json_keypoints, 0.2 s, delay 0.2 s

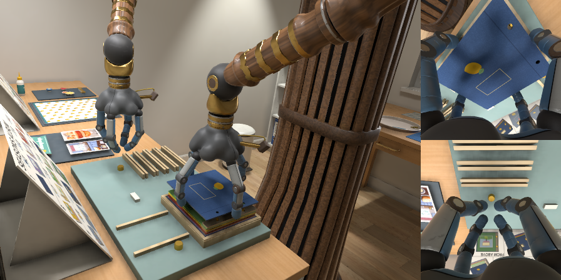R 628 -199 111, 0 0 -100, 72 70 0, 25, tips 0 -22 179, 22 0 179, 0 22 179, -22 0 179. L 517 124 93, 0 -1 -100, 2 100 -1, 181, tips 0 99 179, 87 0 179, 0 -101 179, -86 0 179. Base. Camera 979 675 531, -58 -72 -38, -80 59 10
{"right": {"points": [628.2, -198.3, 230.9, 611.7, -214.4, 111.0, 644.0, -183.0, 110.8], "thumb": [0.0, -22.2, 178.8], "index": [22.4, -0.1, 178.6], "middle": [0.0, 22.4, 178.6], "ring": [-22.4, 0.0, 178.7]}, "left": {"points": [516.7, 125.0, 212.8, 518.8, 224.0, 91.8, 515.3, 23.4, 93.9], "thumb": [0.0, 99.2, 178.9], "index": [86.5, 0.0, 179.0], "middle": [0.1, -101.1, 179.3], "ring": [-86.2, -0.3, 179.0]}, "base": [0.0, 0.0, 0.000]}

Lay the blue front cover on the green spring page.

{"right": {"points": [628.2, -198.2, 230.8, 611.8, -214.3, 110.9, 644.0, -183.0, 110.7], "thumb": [0.0, -22.1, 178.6], "index": [22.5, -0.2, 178.4], "middle": [0.0, 22.4, 178.7], "ring": [-22.3, 0.1, 178.7]}, "left": {"points": [519.3, 129.2, 205.1, 521.2, 220.8, 84.1, 518.0, 35.1, 86.0], "thumb": [0.0, 93.3, 180.1], "index": [77.9, 0.1, 179.8], "middle": [0.0, -93.7, 181.1], "ring": [-78.4, 0.0, 179.6]}}
